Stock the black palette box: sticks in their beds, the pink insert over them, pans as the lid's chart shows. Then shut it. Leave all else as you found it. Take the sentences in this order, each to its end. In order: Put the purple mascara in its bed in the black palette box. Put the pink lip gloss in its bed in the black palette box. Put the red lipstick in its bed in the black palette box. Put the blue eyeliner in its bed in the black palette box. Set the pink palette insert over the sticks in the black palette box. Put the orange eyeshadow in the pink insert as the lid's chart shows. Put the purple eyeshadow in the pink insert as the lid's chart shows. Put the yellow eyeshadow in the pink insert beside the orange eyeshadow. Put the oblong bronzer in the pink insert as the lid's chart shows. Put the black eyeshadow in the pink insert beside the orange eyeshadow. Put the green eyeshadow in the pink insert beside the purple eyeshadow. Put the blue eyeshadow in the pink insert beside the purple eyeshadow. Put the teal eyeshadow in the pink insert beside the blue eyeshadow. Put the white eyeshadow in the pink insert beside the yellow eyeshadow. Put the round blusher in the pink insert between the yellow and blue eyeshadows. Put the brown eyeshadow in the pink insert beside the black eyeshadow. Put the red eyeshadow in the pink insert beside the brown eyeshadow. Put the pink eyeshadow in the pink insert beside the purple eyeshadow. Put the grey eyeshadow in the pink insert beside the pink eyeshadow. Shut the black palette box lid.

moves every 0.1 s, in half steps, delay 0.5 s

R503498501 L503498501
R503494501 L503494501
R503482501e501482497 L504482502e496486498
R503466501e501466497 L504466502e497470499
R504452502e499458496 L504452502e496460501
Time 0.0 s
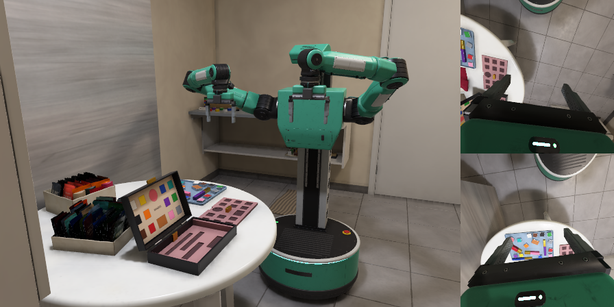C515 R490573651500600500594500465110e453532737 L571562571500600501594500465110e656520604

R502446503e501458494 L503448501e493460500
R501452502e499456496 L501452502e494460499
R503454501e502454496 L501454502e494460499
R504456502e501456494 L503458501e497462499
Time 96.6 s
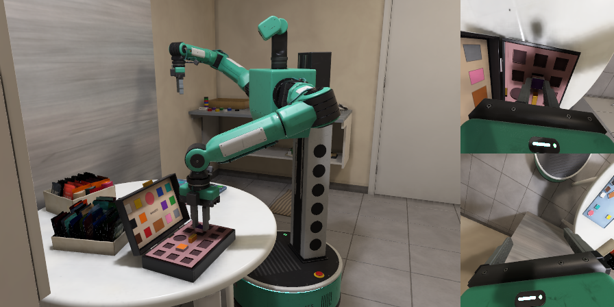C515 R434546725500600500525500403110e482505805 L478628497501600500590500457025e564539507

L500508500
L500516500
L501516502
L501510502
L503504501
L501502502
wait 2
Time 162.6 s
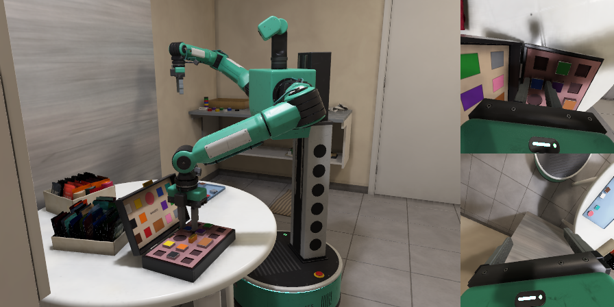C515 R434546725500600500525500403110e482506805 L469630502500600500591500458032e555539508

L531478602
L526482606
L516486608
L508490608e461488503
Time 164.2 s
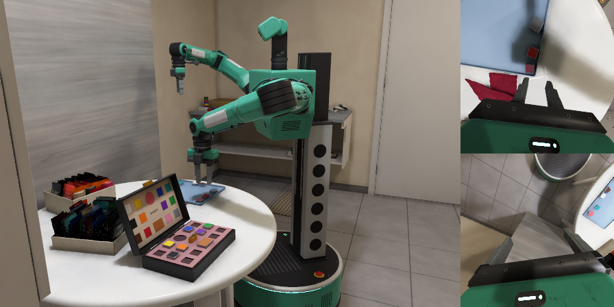C515 R434547725500600500525500403110e482506805 L474620578501600499590499457036e532533514

L445518590e420522574
L448518587501498502500e428524576
L453518573e441522569
L462514558e457516554
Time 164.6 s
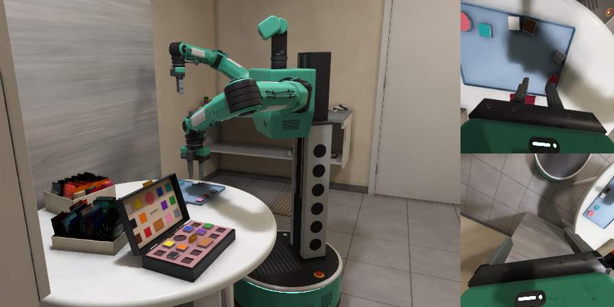C515 R434546725500600500525500403110e482505805 L464623600501600500590499457036e509533526

L474510537e472512541
L486506522
L495504511
L495496506
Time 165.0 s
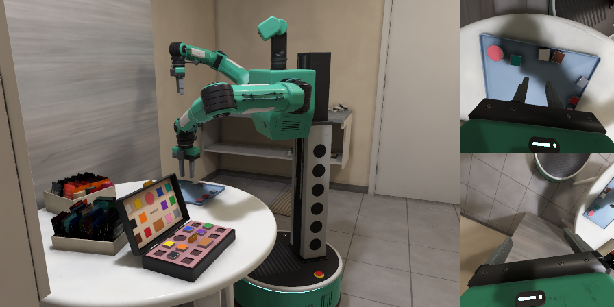C515 R434547725500600500525500403110e482506805 L452628619501600500591499458036e490537543

L498500501
hold
hold
hold
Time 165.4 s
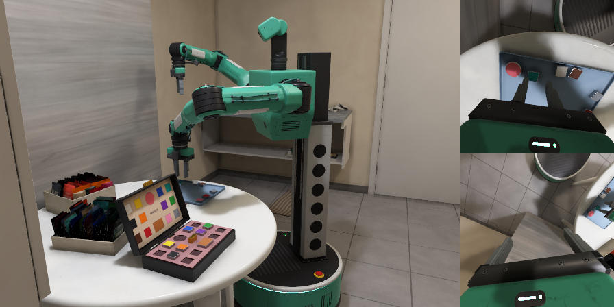C515 R434547726500600500525500403110e482507805 L446631629501600500591499458036e483540552

hold
hold
hold
L503500498
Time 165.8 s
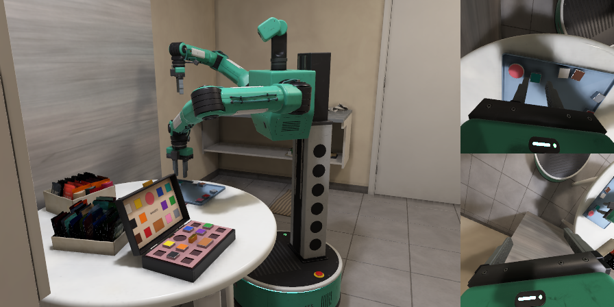C515 R434547725500600500525500403110e482507805 L445631630500600500591500458036e483540553

hold
L503498498
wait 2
L498516497
L495534496
L499536498
L502526499
L502516499
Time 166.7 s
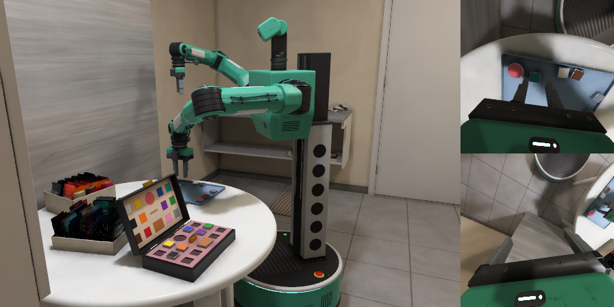C515 R434547725500600500525500403110e482507805 L445631630500600500591500458036e483540553

L502508499
hold
hold
L502498499500500500496
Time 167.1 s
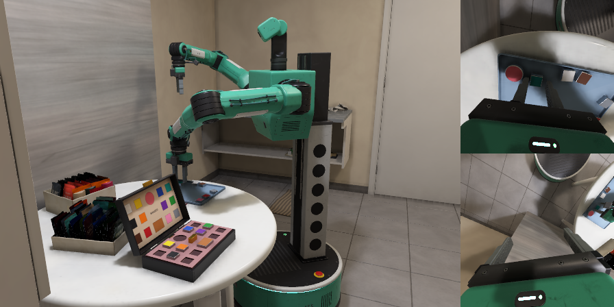C515 R434547725500600500525500403110e482507805 L444637629500600500591500458036e482544553

hold
L502498499500500500496
hold
L502498499500500500496
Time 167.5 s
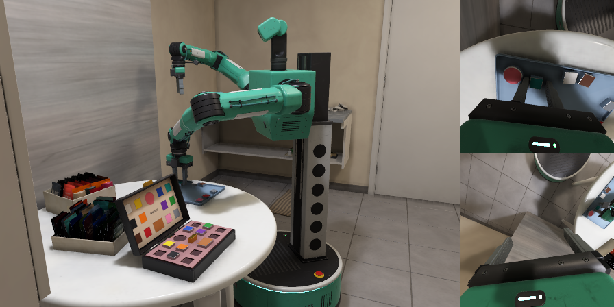C515 R434547725500600500525500403110e482507805 L444639629500600500591500458036e482545554

hold
L502498499500500500496
hold
L502498499501500502496
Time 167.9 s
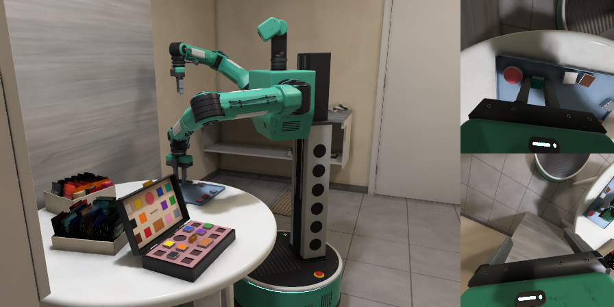C515 R434547725500600500525500403110e482507805 L444639629500600500591500458028e482545554

hold
L504498499500500500500
L504498499500500500505
L502498499
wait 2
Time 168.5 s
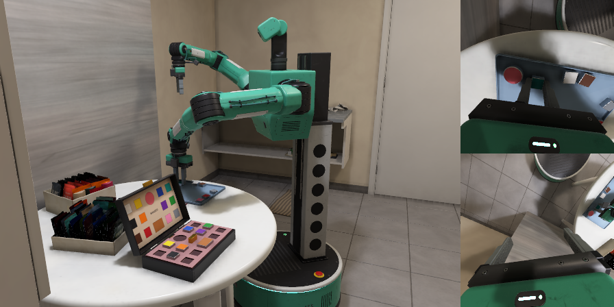C515 R434547725500600500525500403110e482507805 L444639629500600500591500458025e482545554

L502490499
L503480498
L507472493
L513470484
L529470461
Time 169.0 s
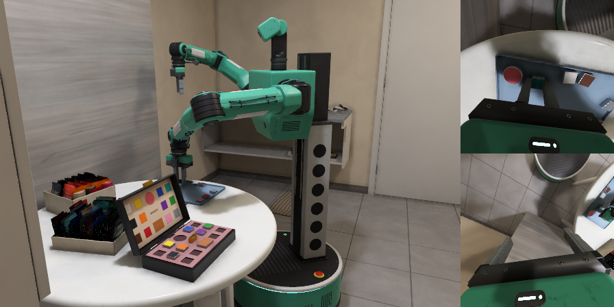C515 R434547725500600500525500403110e482507805 L444639629500600500591500458025e482545554

L546470440
L556472423e558476432
L561472412e570474425
L562472409e581478423
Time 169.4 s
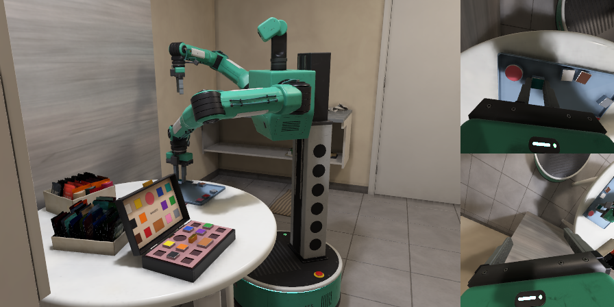C515 R434547725500600500525500403110e482507805 L444635629500600500591500458025e483543553

L559474406499500498500e587482426
L557476403e594484431
L554478402
L552480402
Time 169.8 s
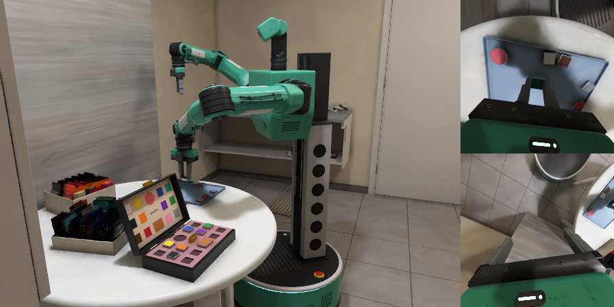C515 R434547725500600500525499403110e482507805 L453629617499600500591501458025e492538541

L548482400
L544484397
L540488395e610506466
L532492394e601506475
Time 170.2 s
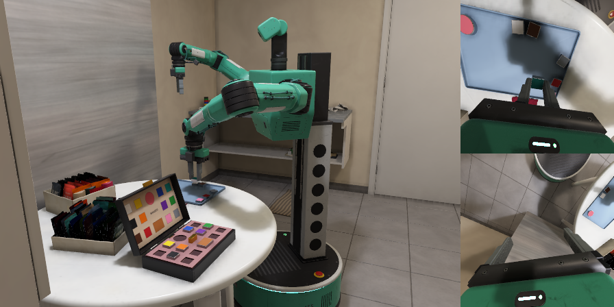C515 R434546725500600500525500403110e482507805 L466623597500600500591500458025e512534524

L526494393e592510483
L519498390
L509502390
L499504389
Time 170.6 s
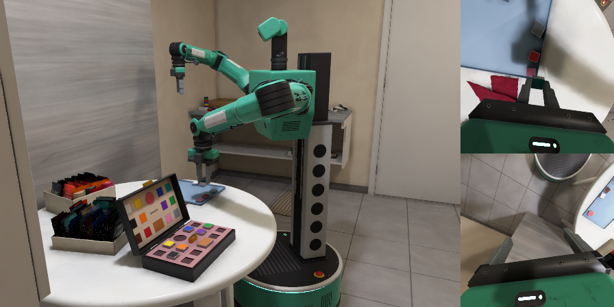C515 R434546725500600500525500403110e482507805 L476620575500600500591500458025e537534512

L492510389
L483516393
L475520399
L469520415e470494501
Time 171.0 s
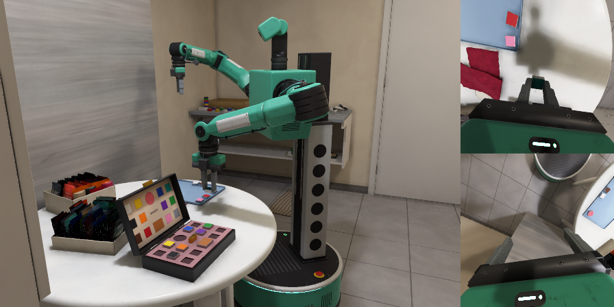C515 R434547725500600500525500403110e482507805 L482619551500600501591500458025e559537508

L468518435
L476514458
L486512480
L494508492
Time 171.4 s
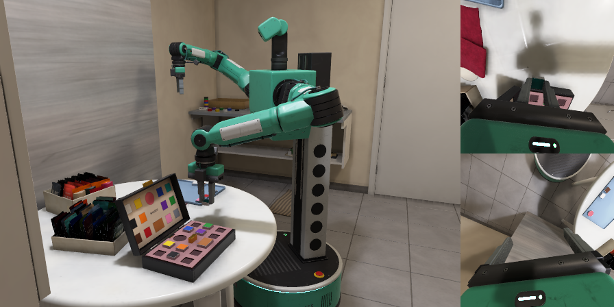C515 R434546725500600500525500403110e482507805 L480621527500600501591500458025e567539507

L499506498
L501502502
hold
hold
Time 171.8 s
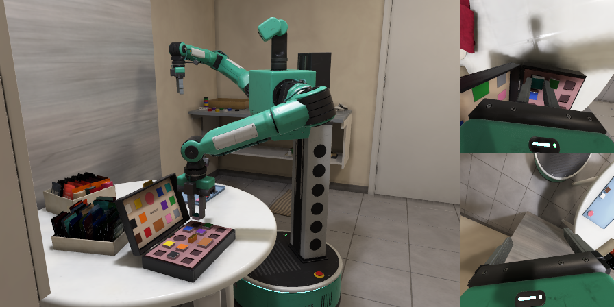C515 R434546725500600500525500403110e482507805 L474626512500600501591500458025e561539507

hold
hold
L501498504
hold
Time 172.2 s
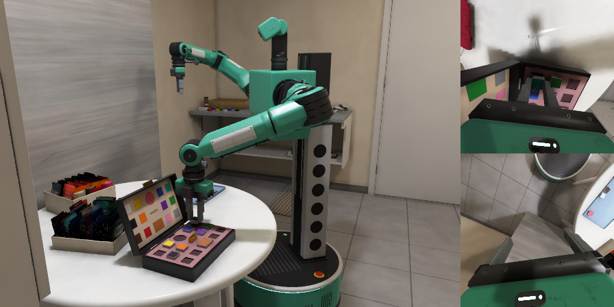C515 R434546725500600500525500403110e482507805 L473628511500600500591500458025e560539508

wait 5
L499504503500502500500
L499512503
L501514502
L501508502
L501504502
L501502502
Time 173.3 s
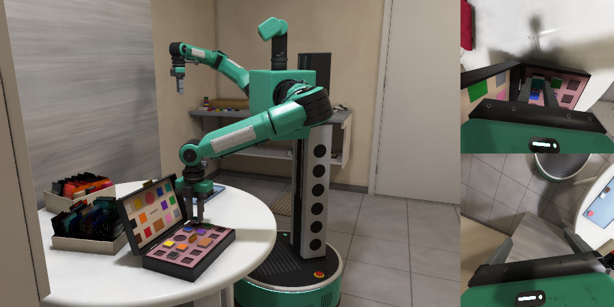C515 R434546725500600500525500403110e482507805 L473628511500600500591500458025e560539508

hold
hold
hold
hold
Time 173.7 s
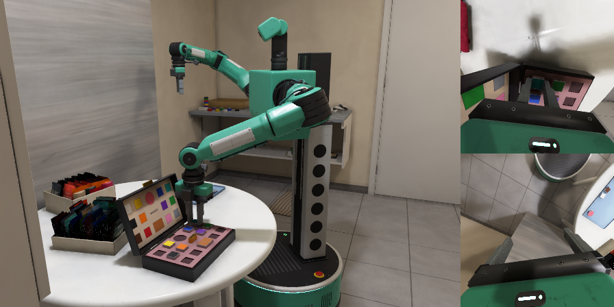C515 R434546725500600500525500403110e482507805 L473630512500600500590500457025e558539508

hold
L503496501
L503492501
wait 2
L501502502
L500506500
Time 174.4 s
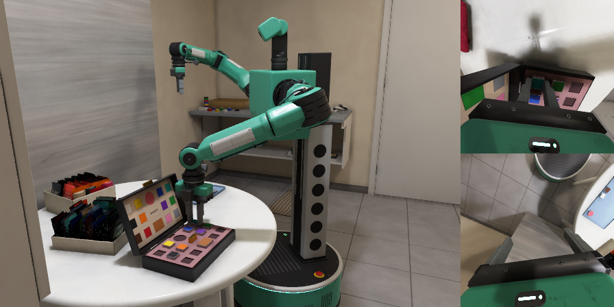C515 R434546725500600500525500403110e482507805 L473631512500600500590500457025e558539508

L500506500
hold
hold
hold
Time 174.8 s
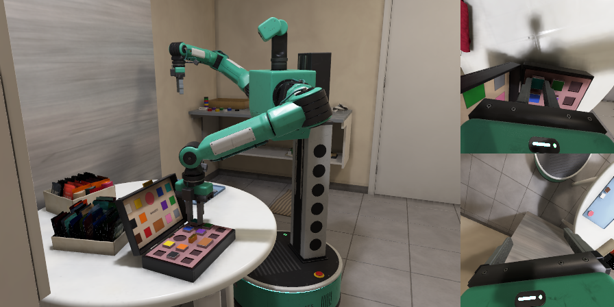C515 R434546725500600500525500403110e482507805 L473630512500600500590500457025e559539508

hold
L501500502500500500510
L501500502500500500507
hold
L503498501
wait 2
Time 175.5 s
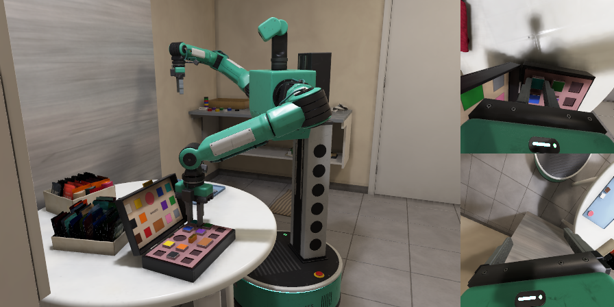C515 R434546725500600500525500403110e482507805 L473631512500600500590500457025e558540508

hold
L501490502
L501478502
L503468505
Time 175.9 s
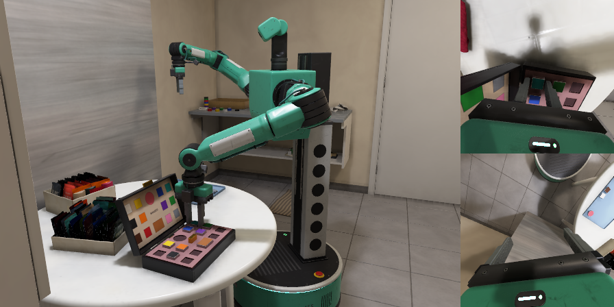C515 R434546725500600500525500403110e482507805 L473631512500600500590500457032e558540508

L507462514500498500500
L519460538500492500500
L528458563500486500504
L530462579500476500500e522492500
L525468582500468500500e506488501
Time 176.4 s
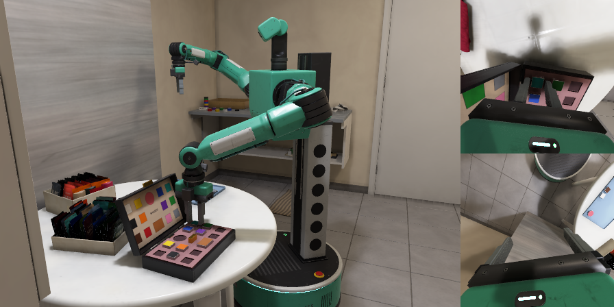C515 R434546725500600500525500403110e482507805 L473629512500600500590500457032e559539508

L519474584500464500500
L513480583502462499500
L510486583502462499500
L506490583500462500500
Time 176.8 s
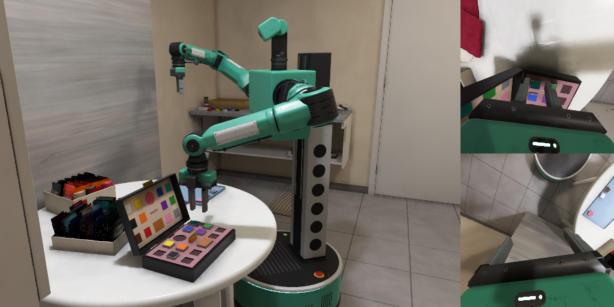C515 R434546725500600500525500403110e482507805 L476621519500600500593500462036e564539507

L501492584501462502500
L497496584503462501500
L493500582502462499500e434482509
L490502582500460500500e429480512
